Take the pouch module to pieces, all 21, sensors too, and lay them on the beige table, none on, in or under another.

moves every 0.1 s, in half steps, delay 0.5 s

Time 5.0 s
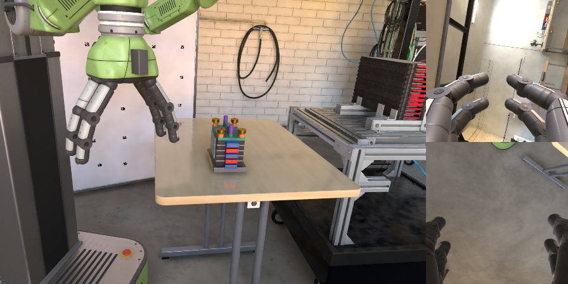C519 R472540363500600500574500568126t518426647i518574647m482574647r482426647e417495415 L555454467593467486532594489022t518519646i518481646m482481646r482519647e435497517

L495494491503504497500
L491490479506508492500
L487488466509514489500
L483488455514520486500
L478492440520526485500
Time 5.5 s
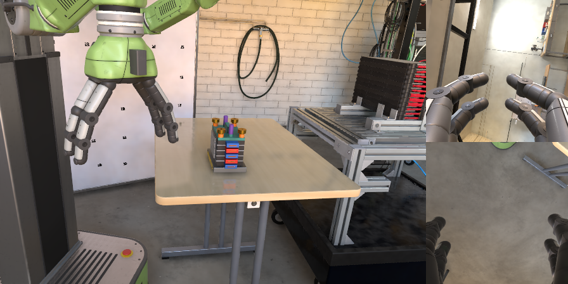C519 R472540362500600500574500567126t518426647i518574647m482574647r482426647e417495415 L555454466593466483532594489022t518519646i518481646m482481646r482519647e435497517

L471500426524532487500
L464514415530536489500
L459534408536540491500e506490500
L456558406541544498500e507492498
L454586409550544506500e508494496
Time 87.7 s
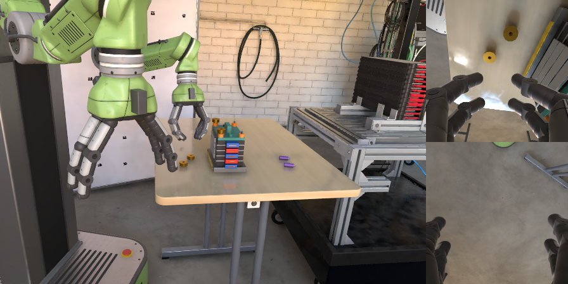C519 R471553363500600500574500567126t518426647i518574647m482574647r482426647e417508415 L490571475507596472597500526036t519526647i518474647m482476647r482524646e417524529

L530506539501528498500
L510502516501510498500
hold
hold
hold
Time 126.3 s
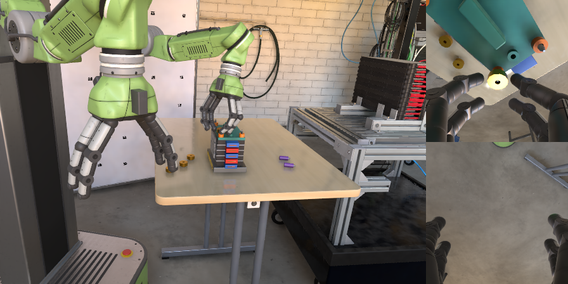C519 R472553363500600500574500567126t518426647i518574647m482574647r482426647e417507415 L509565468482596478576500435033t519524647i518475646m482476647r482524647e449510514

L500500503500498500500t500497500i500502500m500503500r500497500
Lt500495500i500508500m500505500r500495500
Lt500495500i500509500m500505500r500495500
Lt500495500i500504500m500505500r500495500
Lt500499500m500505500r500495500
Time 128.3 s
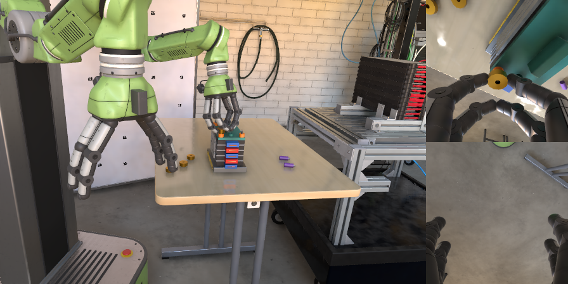C519 R472553363500600500574500567126t518426647i518574647m482574647r482426647e417507415 L515565468521596481567500575020t518519647i518483646m482493642r482506642e436513519

L490498512501374498500
L488498511502374501500
L485498508502374501500e552460460
Re501500498 L485498506500372500500e554458467
Re501502498 L485498503500372500500e553460474
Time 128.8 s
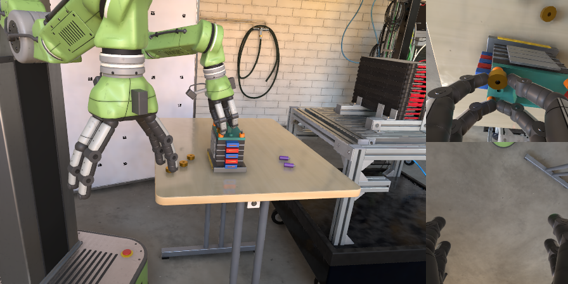C519 R472553363500600500574500567126t518426647i518574647m482574647r482426647e417507415 L516565472526596511461500592020t518518647i518483647m482493642r482506642e437508513

L484498500499372502500e548474483
L487498497499374502500e542488493
L487498494500374500500e534494503
L488498493500374500500e525492511
L492498491500380500500e514498517
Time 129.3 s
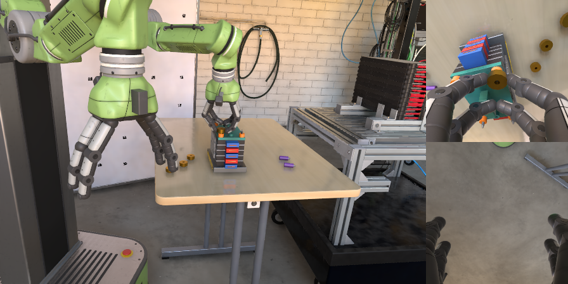C519 R472553363500600500574500567126t518426647i518574647m482574647r482426647e417507415 L512565474502596529400500506020t518518647i518482647m482493642r482506642e449499504

L494498495500422500500e507500514
L496498499500468500500e503502505
hold
L499498502
Lt500492497i500513495m500503499r500497499
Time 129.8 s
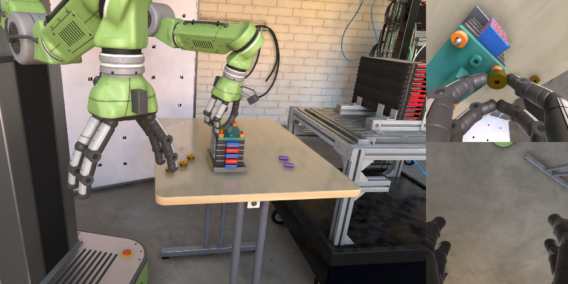C519 R472553363500600500574500567126t518426647i518574647m482574647r482426647e417508415 L508565472475596514451500413020t518518647i518482647m482493642r482506642e458495503

Lt500497499i500505499m500501500r500499500
Lt500501500i500499500m500499500r500501500
Lt500501500i500499500m500499500r500501500
L499498502500508500500t500502500i500498500m500498500r500502500
L500498506500550500500t500502500i500498500m500497500r500503500
L504500511498596499500t500505500i500495500m500492501r500509501
L505500512498622499500m500489503r500512503
L507500511500626500500i500497499m500488503r500512503
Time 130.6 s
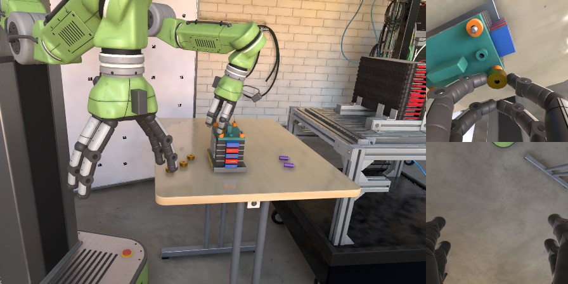C519 R472553363500600500574500567126t518426647i518574647m482574647r482426647e417508415 L508565472472596508473500404022t519519647i518481647m482493642r482507642e459495505

L509498508500626500500m500491503r500509503
L510500506500626500500m500494502
L512500502500628500500r500503501
L511500499501628498500
L510500498501626498500
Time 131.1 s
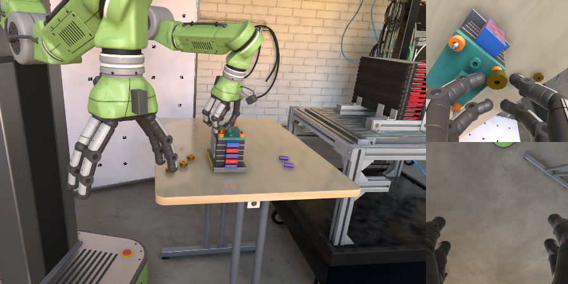C519 R472553363500600500574500567126t518426647i518574647m482574647r482426647e417508415 L509565473481596520426500432032t519524647i518476647m482486643r482515643e457498503

L508500494500626500500m500499500
L506500492500628500500
L505498491498626499500
L502498491500626500500
L499500489500628500500
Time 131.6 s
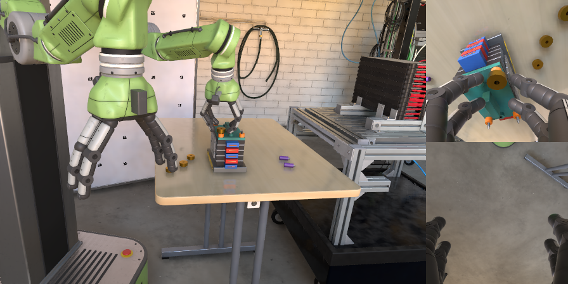C519 R472553363500600500574500567126t518426647i518574647m482574647r482426647e417508415 L513565474510596526407500537034t519524647i518475646m482476647r482524646e446510505

L496500489500628500500
L493500489498626499500
L492498491498626499500
L490498494500626500500
L487498497500628500500
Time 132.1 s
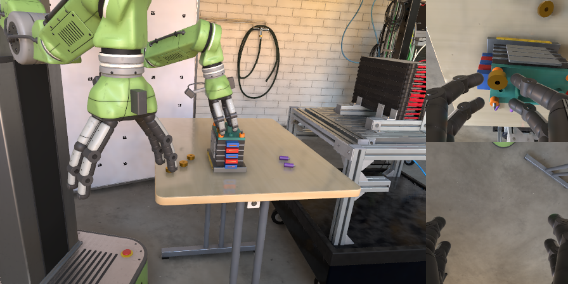C519 R471553363500600500574500567126t518426647i518574647m482574647r482426647e417508415 L515565471528596503492500600034t519524647i518475646m482476647r482524646e437519514

L487498500500628500500
L486500501500626500500
L486498504500626500500
L486498507500626500500
L489498509499618502500
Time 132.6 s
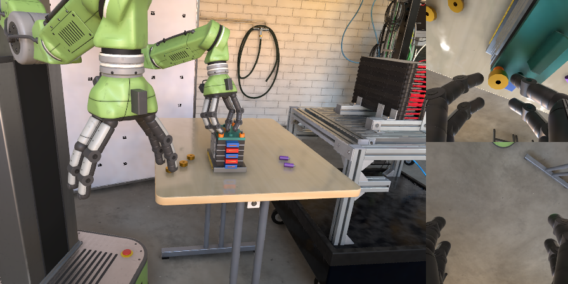C519 R472553363500600500574500567126t518426647i518574647m482574647r482426647e417508415 L514565467514596476586500550034t519524647i518475646m482476647r482524646e438521518

L494498508499576502500
L496498505500530500500
hold
hold
Lt500497500i500502500m500503500r500498500
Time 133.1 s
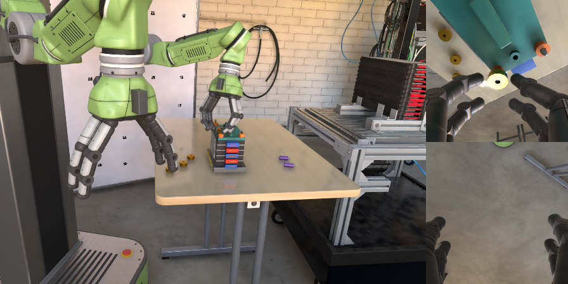C519 R472553363500600500574500567126t518426647i518574647m482574647r482426647e417508415 L510565467484596477583500444034t519524647i518475646m482476647r482524646e450516514

Lt500494500i500507500m500505500r500496500
Li500510500m500505500r500496500
Lt500494500i500504500m500505500r500496500
Lt500499500i500499500m500505500r500496500
L499498502500492500500m500505500r500496500
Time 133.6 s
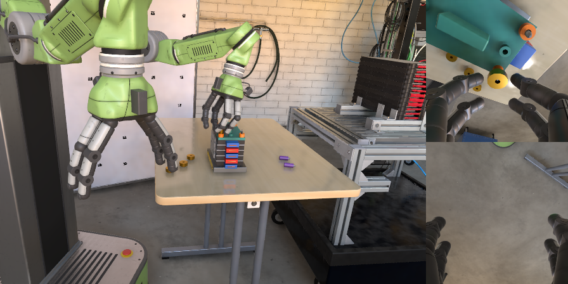C519 R471553363500600500574500567126t518426647i518574647m482574647r482426647e417508415 L509565468477596483559500419034t519524647i518475646m482476647r482524646e454514512

L501500498500450500500t500497499i500501500m500501500r500499500
L505500497500406500500t500493498i500508498m500505498r500495498
L508500496500380500500t500489496i500514496m500510496r500490496
L510498498500374500500t500487495i500516494m500514494r500486495
L510498501500372500500r500490496
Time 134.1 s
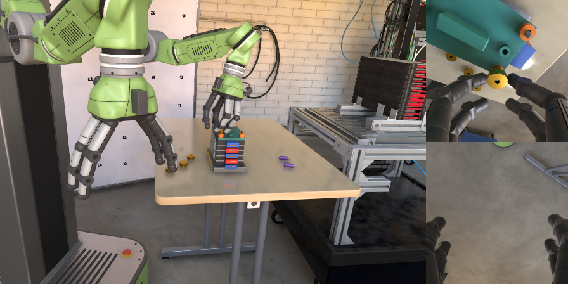C519 R472553363500600500574500567126t518426647i518574647m482574647r482426647e417508415 L509565468477596483559500419024t519519647i518480647m482482647r482519646e454514512

L510498503500374500500t500487496i500515495r500494498
L510498506501372498500
L508498509501374498500t500487495
L504498511500374500500m500504499
L504498511498374499500t500489495i500513495m500502499r500498499
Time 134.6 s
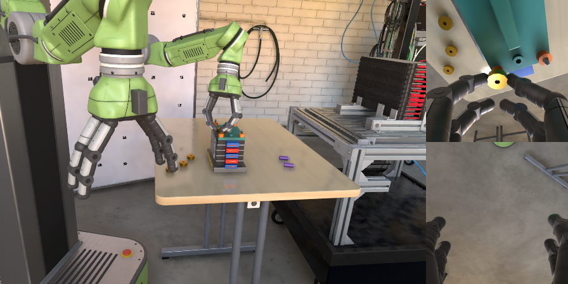C519 R472553363500600500574500567126t518426647i518574647m482574647r482426647e417508415 L511565467495596472599500484019t519518647i518482646m482492643r482509643e445518516

L501498514501374498500t500489496i500512496m500501500r500499500e503492481
L498498514500374500500t500490496i500511496e515488473
L496498515500372500500t501489496i500513495e525482467
L493498512502372501500r500498499
L491498511502372501500t501490496
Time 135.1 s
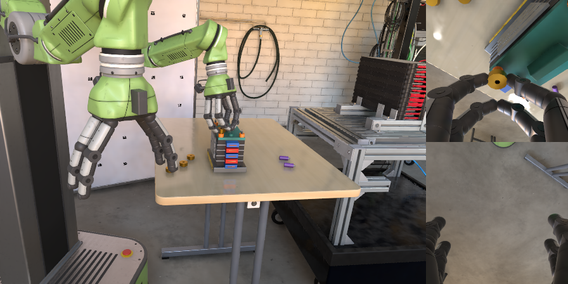C519 R472553363500600500574500567126t518426647i518574647m482574647r482426647e417508415 L515565468523596484558500582019t518517647i518483646m482494642r482507643e436519518

L487498510500374500500
L486498507500374500500i499512496r500499499
L485498506500374500500
L486496501500374500500t500489496i499514495m500503499r500498499
L486496498499372502500i499515495r500497499
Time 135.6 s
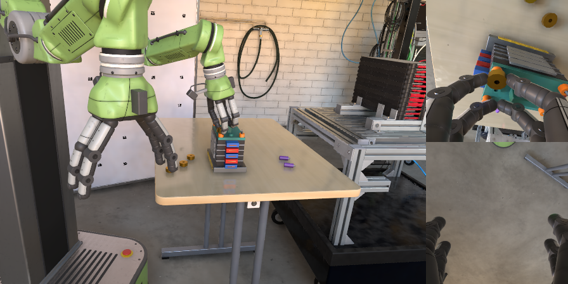C519 R472553363500600500574500567126t518426647i518574647m482574647r482426647e417507415 L515565473525596514451500587019t518517647i518482646m482494643r482508643e440515511

L487498497499374502500t500488495i499516494m500504498r500496498
Re501502498 L487496494500372500500i499515494e538460501
L489496491500374500500t500489496i499515495r500497499e528480510
Re501502498 L492498491500382500500e517490517
L494496495499424502500i499516494r500496499e507498514
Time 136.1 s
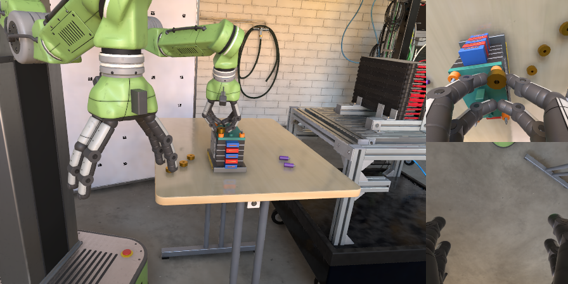C519 R472553363500600500574500567126t518426647i518574647m482574647r482426647e417508415 L512565474499596529400500495019t519517647i518482646m482494643r482508643e451503503

L497498500499468502500e502500507
L499498502i499515495m500502499r500497499
hold
Lt500492497i499510496m500501499r500499499
Lt500498499i500504499m500501500r500499500
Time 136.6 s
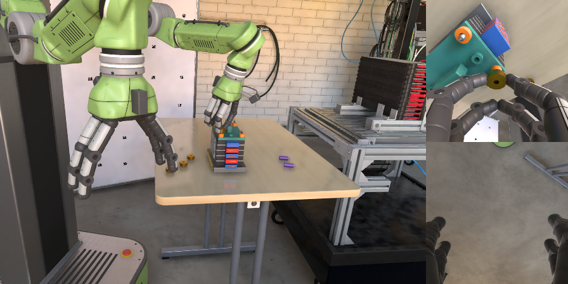C519 R472553363500600500574500567126t518426647i518574647m482574647r482426647e417508415 L508565472474596512460500408019t518516647i518481646m482495642r482508643e459494504

Lt500501500i500499500m500500499r500501500
Lt500501500m500499500r500501500
L497498503500508497500t500502500i500498500m500498500r500502500
L499500507500550497500t500502500i500498500m500497500r500503500
L504500511500596500500t500505499i500495499m500491501r500508501
L507498511500620500500t500505500i500495500m500487503r500511503
Re501498498 L508498509500626500500t500504500i500497500m500487503r500511503e474544491
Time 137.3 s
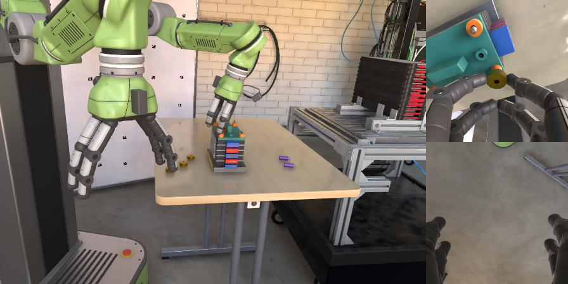C519 R472553363500600500574500567126t518426647i518574647m482574647r482426647e417508415 L508564471472596508473500404022t518518647i518480647m482494643r482508643e459494505

L509500508500626500500r500509502
L510498506500626500500m500495502
L510498503500626500500m500497501
L510500501500628500500
L511500496500628500500m500499500
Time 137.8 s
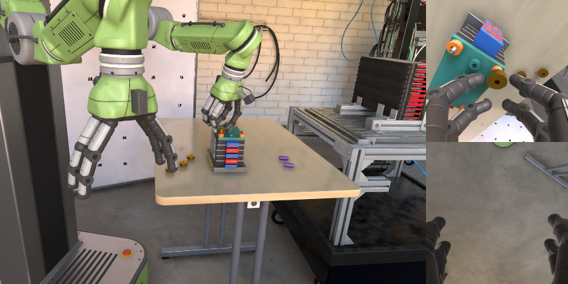C519 R472553363500600500574500567126t518426647i518574647m482574647r482426647e417508415 L510564473483596523419500441032t518523647i518475646m482484644r482517645e457497503

L509500492500626500500
L506500492500626500500
L504500493498628499500
L501500490498628499500
L499498489498628499500
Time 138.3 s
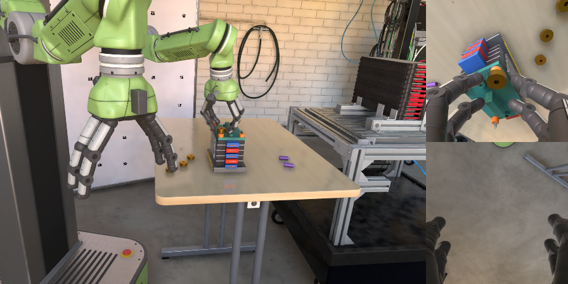C519 R472553363500600500574500567126t518426647i518574647m482574647r482426647e417508415 L513564474513596525412500547034t518525647i518475646m482476646r482524646e446511505

L496498489501626498500
L495500491501626498500
L491500492500626500500
L490498494499628502500
L487498497498628499500
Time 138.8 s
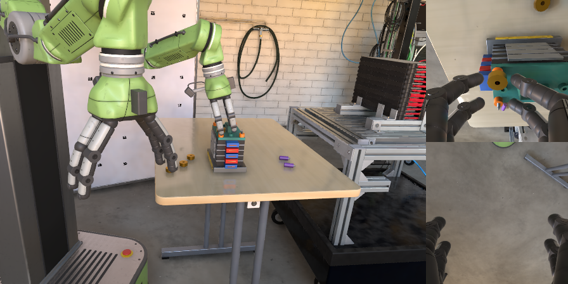C519 R471553363500600500574500567126t518426647i518574647m482574647r482426647e417508415 L515564470528596499504500600034t518525647i518475646m482476646r482524646e437520514

L486498498498628499500
L486498501500626500500
L486498504500624500500
L488498508500626500500
L489498509500618500500
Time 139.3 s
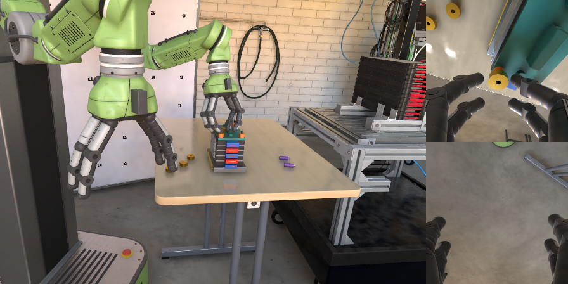C519 R472553363500600500574500567126t518426647i518574647m482574647r482426647e417508415 L513564467511596475592500540034t518525647i518475646m482476646r482524646e438521518

L495498506500576500500
L497498503500530500500
L496498502
L496498502500500500500
Lt500496499i500502500m500502500r500498500
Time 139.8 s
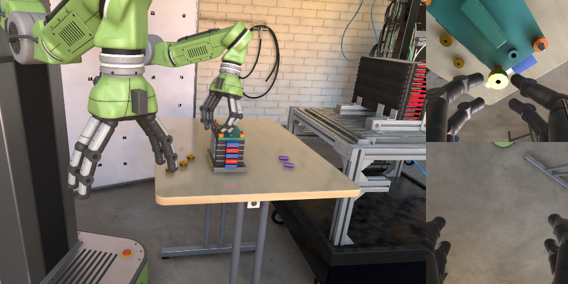C519 R472553363500600500574500567126t518426647i518574647m482574647r482426647e417508415 L509565468482596478576500435034t518525647i518475646m482476646r482524646e450517514

Lt500494499i500508500m500505500r500493500
Lt500495500i500510500r500496501
Lt500496500i500505500m500505500r500496500
Lt500496500i500501500m500505500r500496500
Lt501500500i500502499m500502500r500498500
